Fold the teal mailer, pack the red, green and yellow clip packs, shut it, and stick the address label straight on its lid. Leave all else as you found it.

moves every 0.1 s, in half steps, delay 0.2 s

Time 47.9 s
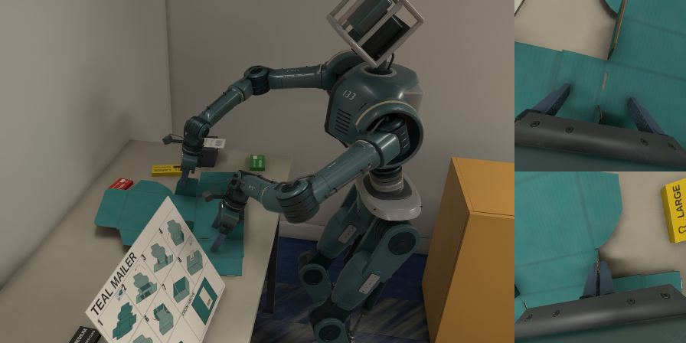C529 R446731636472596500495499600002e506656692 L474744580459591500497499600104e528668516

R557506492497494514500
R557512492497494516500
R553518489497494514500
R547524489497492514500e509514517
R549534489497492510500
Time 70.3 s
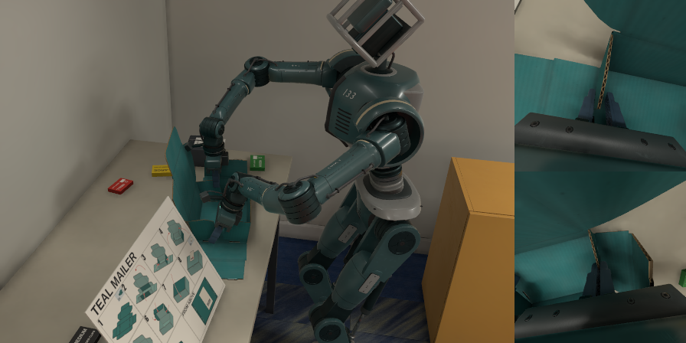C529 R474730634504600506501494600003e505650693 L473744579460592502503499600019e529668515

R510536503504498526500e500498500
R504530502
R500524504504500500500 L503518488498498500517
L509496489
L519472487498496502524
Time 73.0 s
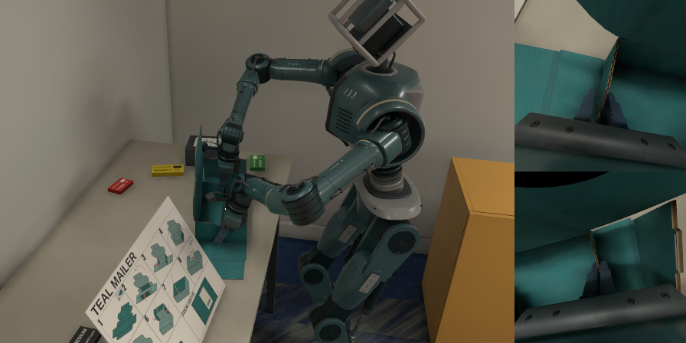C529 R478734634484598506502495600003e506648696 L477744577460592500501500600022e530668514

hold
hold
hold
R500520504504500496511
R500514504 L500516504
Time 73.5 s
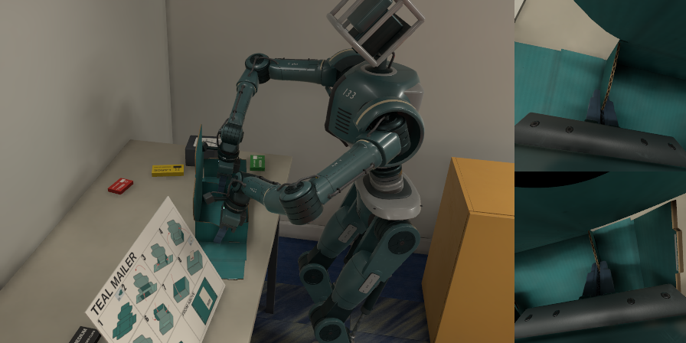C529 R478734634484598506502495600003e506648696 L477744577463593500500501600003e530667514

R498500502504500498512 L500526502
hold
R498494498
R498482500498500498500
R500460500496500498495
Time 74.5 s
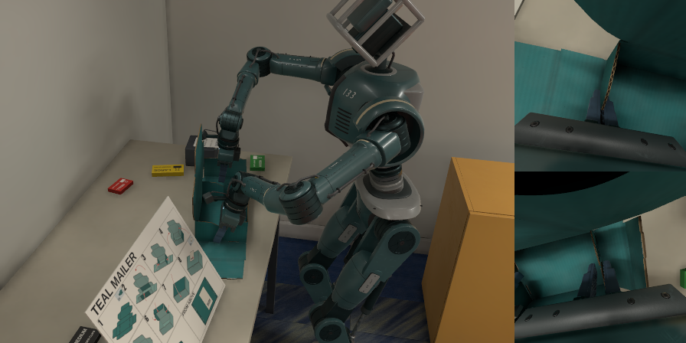C529 R479722635486599504501496600014e507642700 L476744577463593500500500600003e529668514

R504460558465498488500
R505492580455496485500
R504516584453496485500
R502550564457498489500
R499580538462500494500
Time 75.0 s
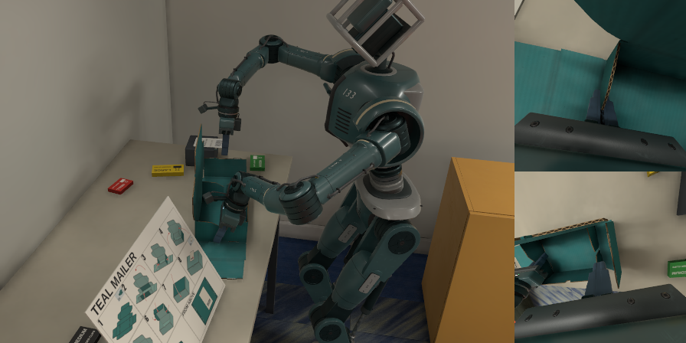C529 R481705645495598479499521598000e519639721 L476744577463593500500500600003e529668514

R499598518468500498500e529552522
R498598506472500500500
R497576486480500501500
R498550470484500501514
R497516458480500501500
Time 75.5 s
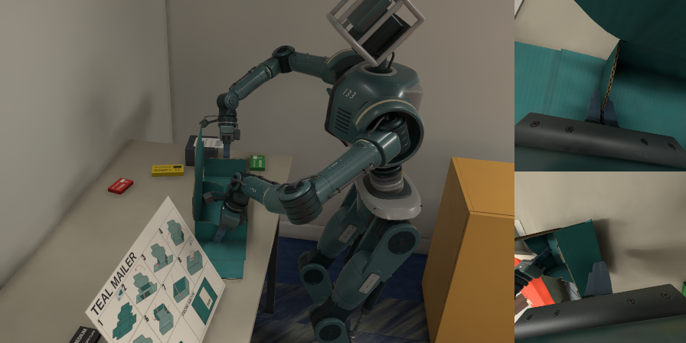C529 R481724655500585448500552585000e531652733 L476744577463593500500500600003e529668514

R497494456476500500528
R499486454478500499500
R499490458484500499526
R499494462492500499500
R498498464498498500521
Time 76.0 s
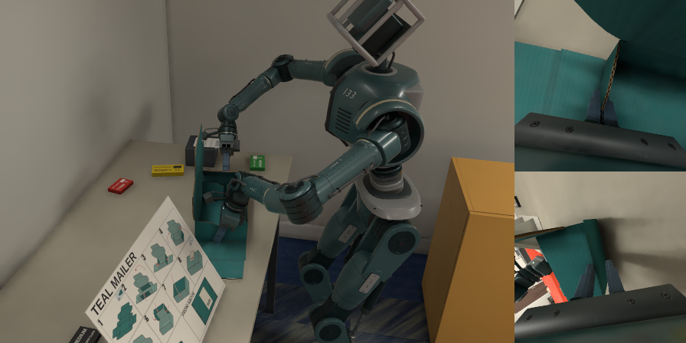C529 R481727646500574433500567574025e531660732 L476744577463593500500500600003e529668515

R498504468
R498508472504500500510e479492483
R496510468512502501500
R497508458518500499500
R499504458526500498500 L502528498
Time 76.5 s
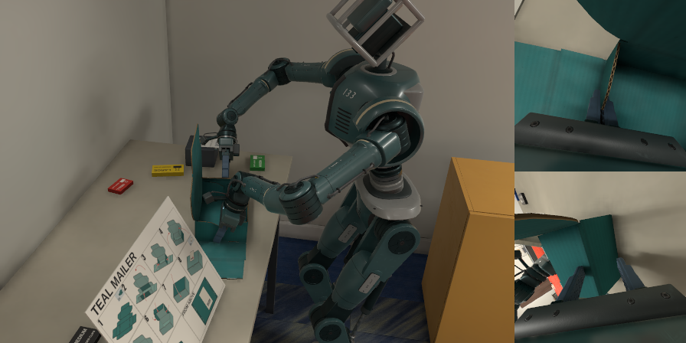C529 R481727638500572431500569572060e528661728 L476744577463593500501500600003e529668514

R498498466536500498497
R497498478540500499500
R497498490538500501500
R496502498524500500500
R496502500
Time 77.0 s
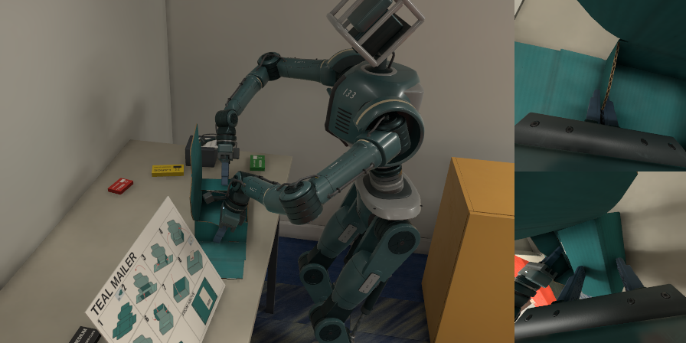C529 R481726630500587450500550587057e516652717 L476744577462593500500500600003e529668515

hold
hold
R496508498516500499500
R496512498532502500500
R496514496540502505500e464464434
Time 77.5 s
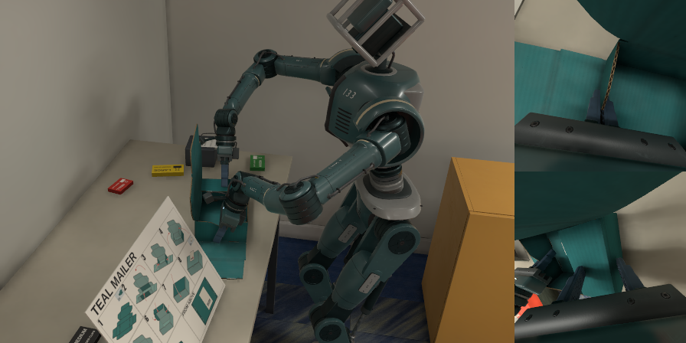C529 R481726629500591460500540591058e514649713 L476744577462593500500500600003e529668515

R496514496540502509500
R496514496541502511500
R496516498537502510500
R496512500524500508500
hold
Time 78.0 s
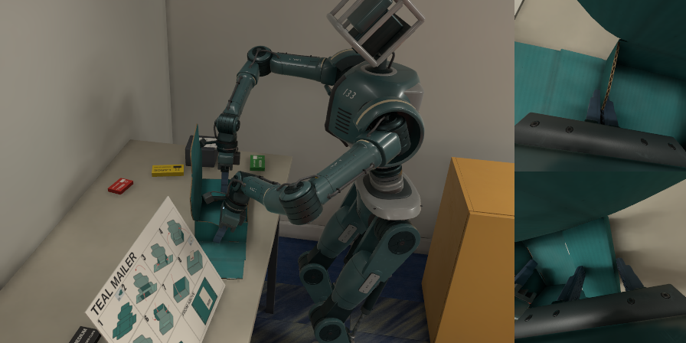C529 R481729629495599490500510599057e507642698 L476744577462593500500500600003e529668515

R496504502504500500500
R496504500502500500497
hold
R496506502500500502489
R492518505501500518500
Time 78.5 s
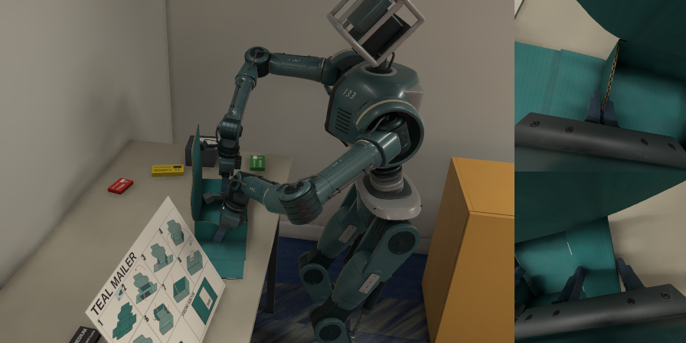C529 R481730629491600501500499600057e505641692 L476744577462593500500500600003e529668515

R486530503500500536483
R484540507499500540500
R485542509498500536477
R488540507498498528500
R492532505499498520490
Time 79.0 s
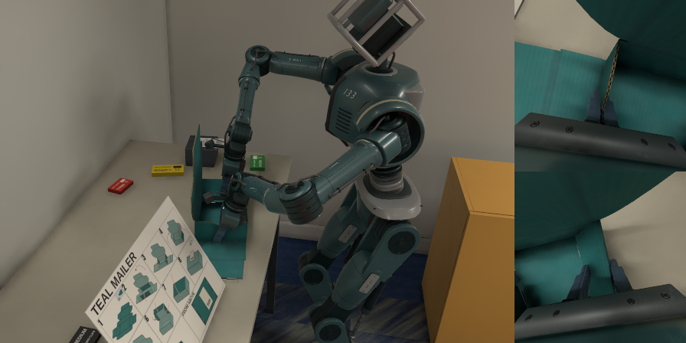C529 R479732631472596502501498600034e505641693 L476744577462593500500500600003e529668515

R493532508499500514490
R493530510501502508490
R493526510502502504491
R494526506502500500492
R494524506502502498493
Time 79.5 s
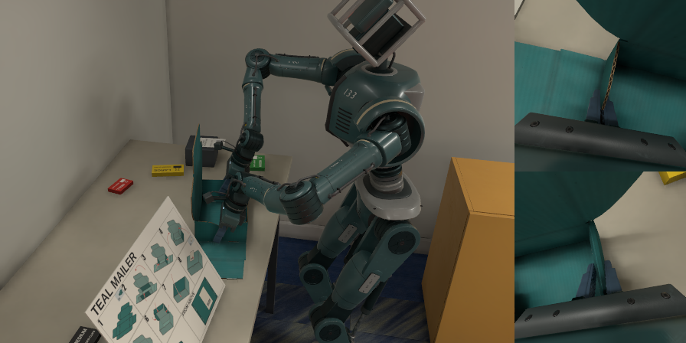C529 R478736633455589500500500600016e506644695 L476744577462593500500500600003e529668515

R494524504 L504528498500500498513
R494536504
R494548506504500500500
R494556506e500544494
R498552506e504548502
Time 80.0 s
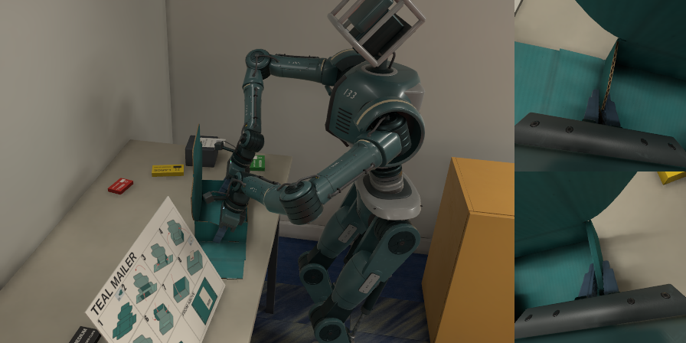C529 R478737634454589499500501600011e506645696 L476744578462593501501500600012e529668515

R500554506e504546500
R499556508e504544498
R499554508
R499550508
hold
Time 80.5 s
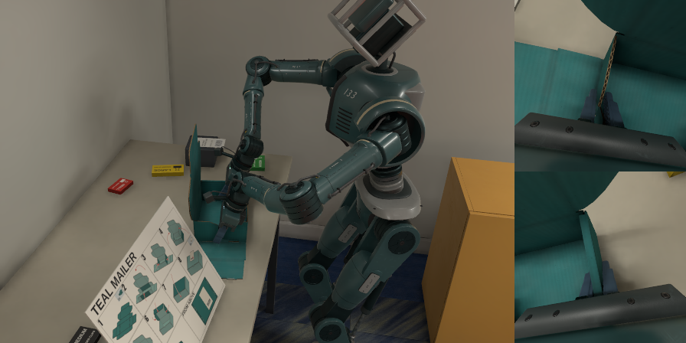C529 R477742634454589500500500600010e506651697 L476744578462593501501499600015e529668515

hold
hold
hold
R498538506 L501508490498500498511
R496526504 L501486492498500496500
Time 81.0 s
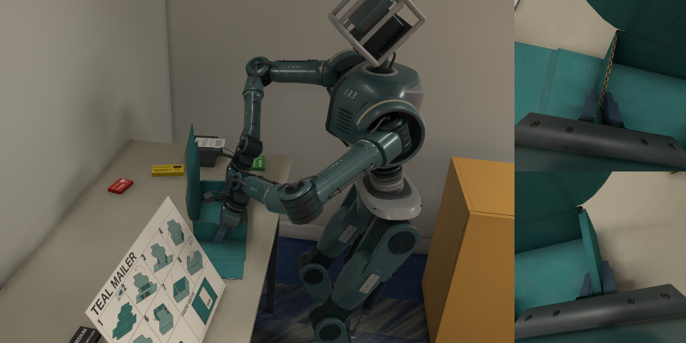C529 R477742634455590500500500600009e506652697 L476744578462593501501499600015e529668515

R496516504 L503454492499500490500e495466492
R496508502502502502500 L504420496501500484500
R496506500 L509406493500500476500
L515406487500498472487
L524432464500496470500
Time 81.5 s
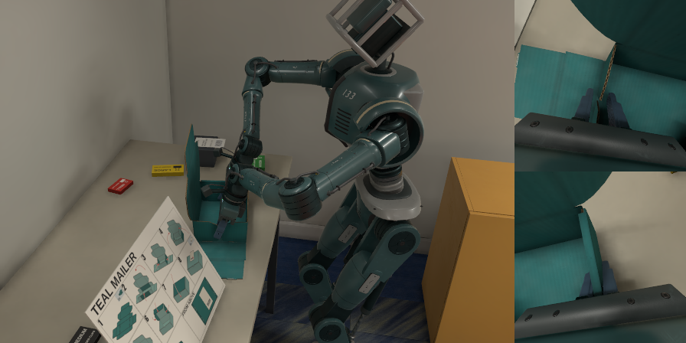C529 R478742634456590500500500600009e506652697 L477735577469595500501500600026e529663513

R496506504502500504500 L534470438500492470477
R495506520502498504500 L535504420500490472500
R493506540502496504500 L533522420500490476500e537494460
R495506550502494504500 L525542425501494484500
R495506552502492504500 L517556431500498494500
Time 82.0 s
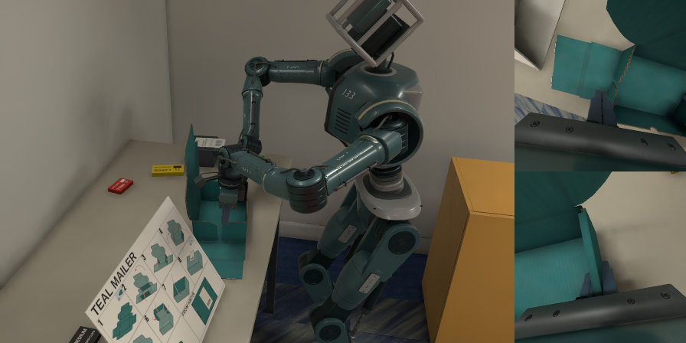C529 R477742635456590500500500600009e507651698 L484721566493600500496500600000e532655506

R495506550502492502500 L510570439
R495508548502492502500e523512544 L507576448
R496514532e518518531 L502568466
R499520516502498504500 L501554484
R500528506 L498544496
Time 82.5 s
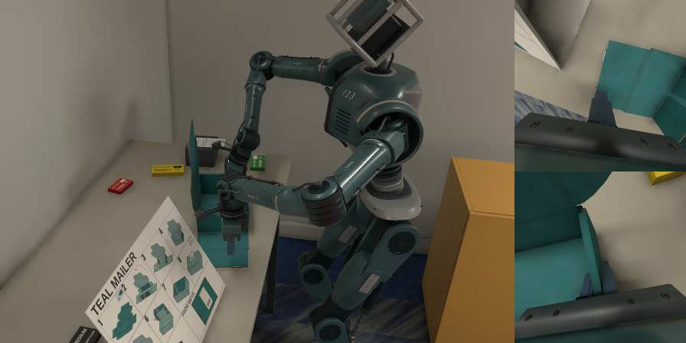C529 R476742647456590497494500600009e511650709 L488736549500600500493500600000e541658499

R500534506 L498534500
R500536506 L498520502
hold
hold
L488504505500502500500
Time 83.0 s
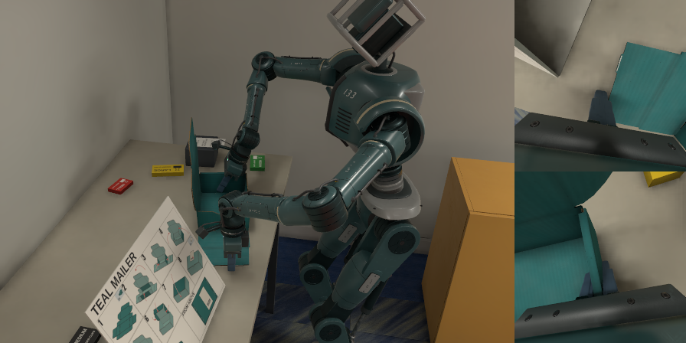C529 R476742648456590497494500600009e512651711 L489745546500600500493500600000e541662501

R500536504 L479500511
L477500517500502500500
L487500517
hold
L495498510
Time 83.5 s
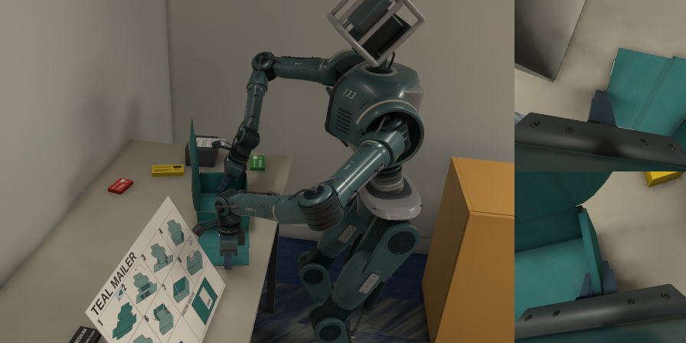C529 R476742648456590497494500600009e512651711 L486745548500600499494501600000e539663502

L495494510
L495490510
L495480512
L495468516
L495460522
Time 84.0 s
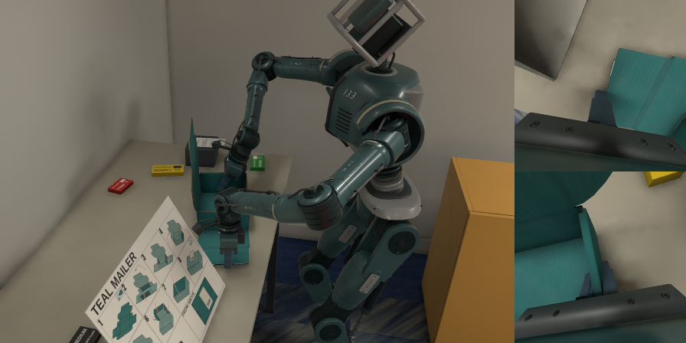C529 R476742648456590497494500600009e512651711 L486744548500600499494501600000e538663503

L494460526
L494462532
L496464536e487484507
L495466542e485482509
L496476534
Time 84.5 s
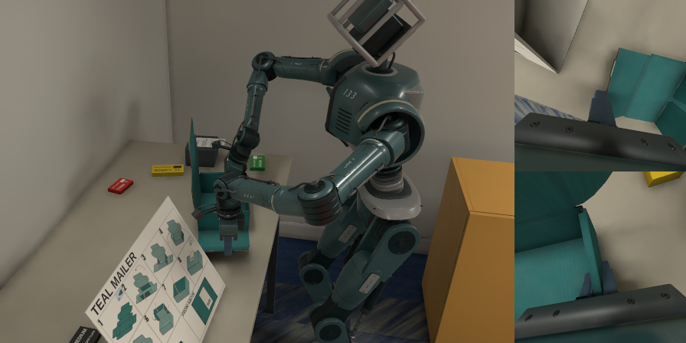C529 R476742648456590497494500600009e512651711 L486734552500600498494502600000e538659502

L497504482
L501538430
L500570438
L497582484502500500500
L497560514508502501500
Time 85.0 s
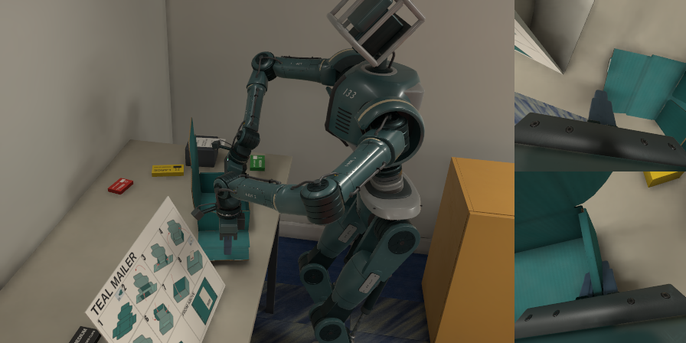C529 R476742648456590497494500600009e512651711 L486734547500600500494500600000e539658501

L497522518516500501500
L495490518526500502500
L495472520534500502500
L496458528538500502500
L495452538540500501500e521490481
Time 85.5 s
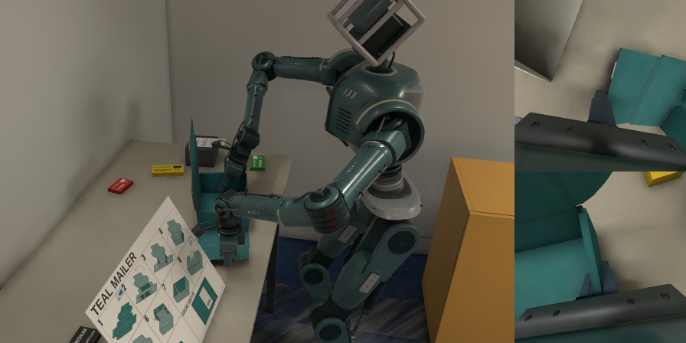C529 R476742648456590497494500600009e512651711 L486742549499599514495486599000e542663500

L494456554538502501500
L494466564532500500500
L494488564524500502500
L494514554
L496540536492500497500
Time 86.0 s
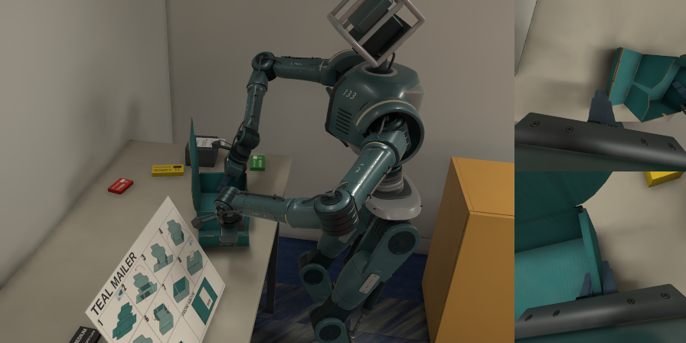C529 R476742648456590497493500600009e512651711 L485731561497590544495456590000e547662496

L497558518474500496500
L497562508466500498500
L498554506466500498500
L498534504478500499500
L498520504
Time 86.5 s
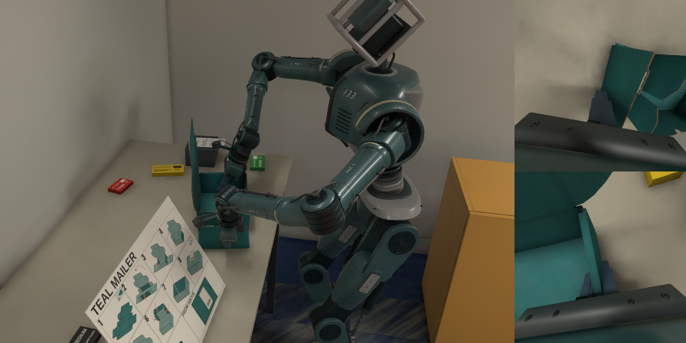C529 R476742648456590497493500600009e512651711 L485741567498595531495469595000e540665502

hold
L498514504498500498500
hold
L498512506
hold
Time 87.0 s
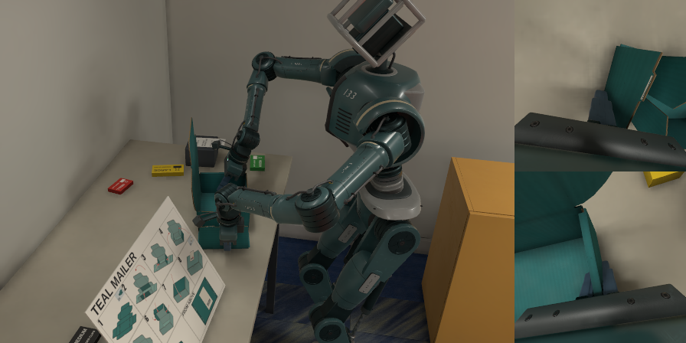C529 R476742648456590497493500600009e512651711 L485743567498597524495476597000e537666505

hold
L497496510512500501500e507496492
L497480514524500502500
L499464522534502500500
L496454532538502501500
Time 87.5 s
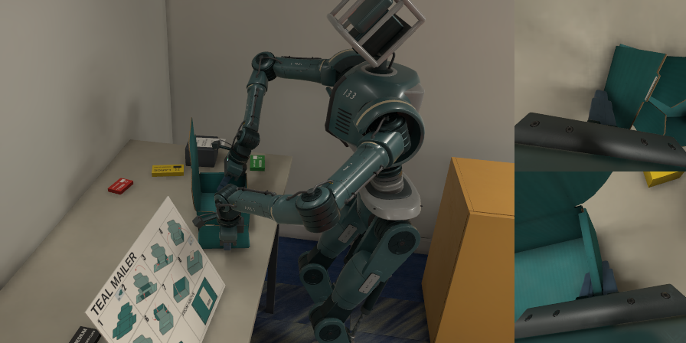C529 R476742648456590497493500600009e512651711 L485742567498596529495471596000e538665504

L491454542540500501500
L485456547538500501514
L483466545536500502500
L485474541532500502528
L490484537524498502500
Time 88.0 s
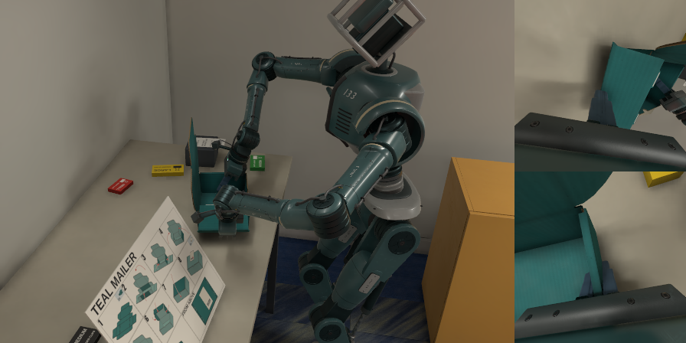C529 R476742648456590497494500600009e512651711 L484730575497581558496442581003e543666500

L492486536516498501525
L494492534510500501500
L494500534504500500520
L494508532498500500500
L496510528494500500510e479494515
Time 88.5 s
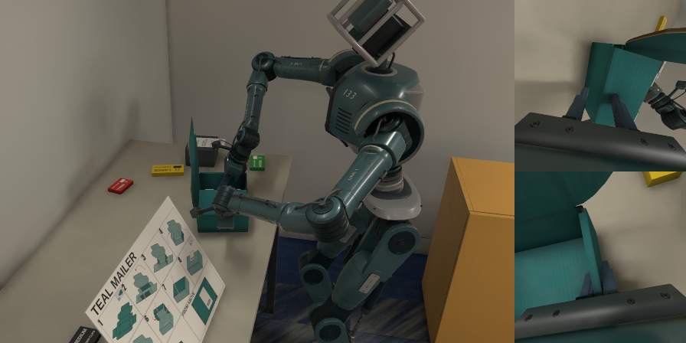C529 R476742648456590498494500600009e512651711 L483725585496571571497429570046e543670501

L496512530490500497500
L496510536482500497500
L496504538472500498500
L496498532466500498500
L495498520462500498500
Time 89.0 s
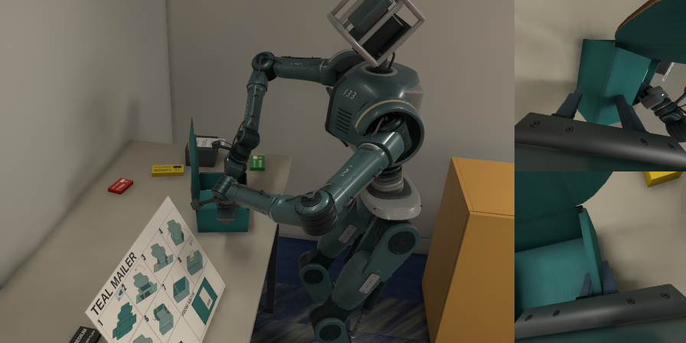C529 R476742648456590498494500600009e512651711 L482727593497577564496436577060e537669506

L495500508462500498497
L496502502476500498500
hold
hold
hold
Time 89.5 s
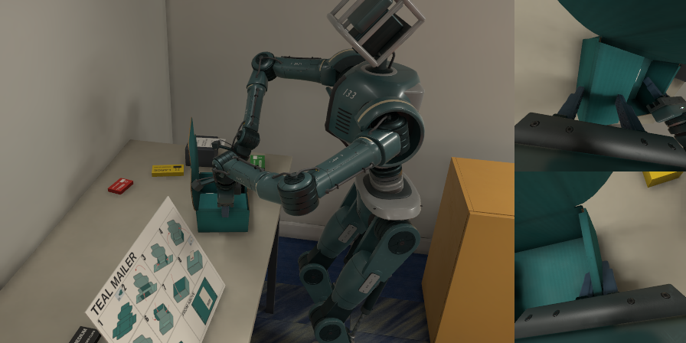C529 R476742648456590498494500600009e512651711 L482726596498591541496459591058e527661515

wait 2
L496504502498500500500
L496504502496500500500
L496508504484500499500
L496512504470500498500e467476540
L496514506462500501500
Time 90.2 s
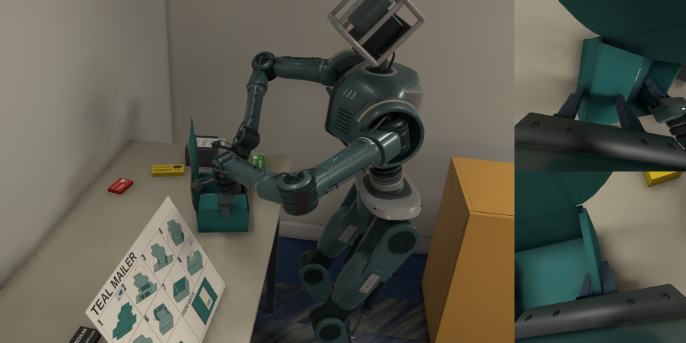C529 R476742648456590497494500600009e512651711 L482726596498592540496460591058e527661515

L496514504460498505500
L496516502459498509500
L494518500463498514488
L490526495476498524500
L487534491490498537473
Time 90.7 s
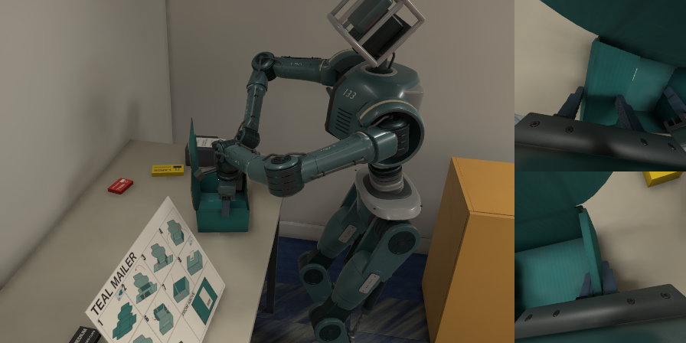C529 R476742648456590497494500600009e512651711 L482728597494599510495490599057e519656527

L485538491497500540500e507510488
L484540493502500536490e509518487
L488536495502502528490e509520489
L491526491501500518476e509516487
L493518488501500512500e507510490
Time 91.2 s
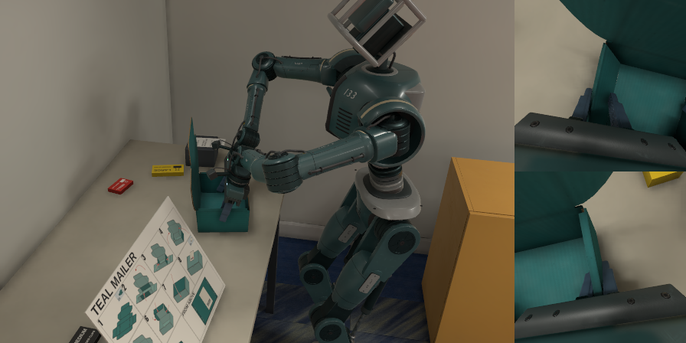C529 R476742648456590497494500600009e512651711 L479734594465594497494501600030e518656528

L493516488501500508500
hold
hold
L494512500
L492514499500500500497
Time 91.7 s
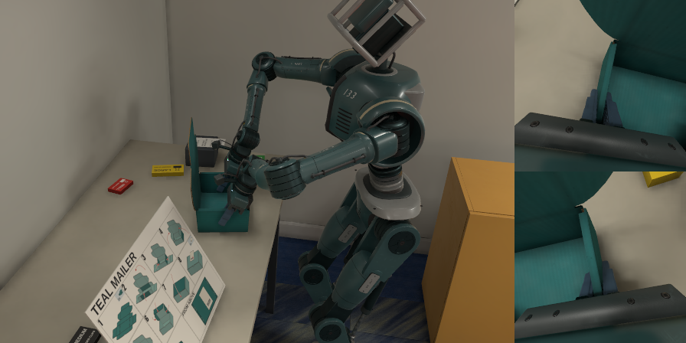C529 R476742648456590497494500600009e512651711 L479737591454589498495500600011e520658526

L492524499
L492538497
L492548497
L494552498
L496552496
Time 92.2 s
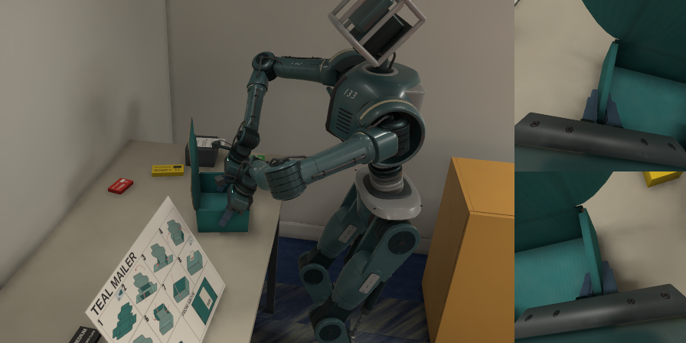C529 R476742648456590497494500600009e512651710 L479738591453588497495500600010e520659526

L498552496
L498550496
L498546496
hold
hold
